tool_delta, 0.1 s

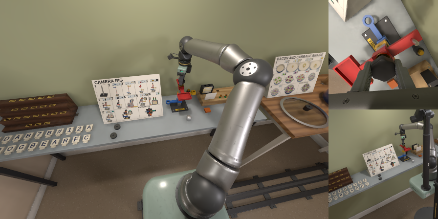R 112 482 644, 0 100 0, 34 0 94, 38. Base. Camera 720, 0 76 64, 100 0 0

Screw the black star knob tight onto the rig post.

R500500505500500500490
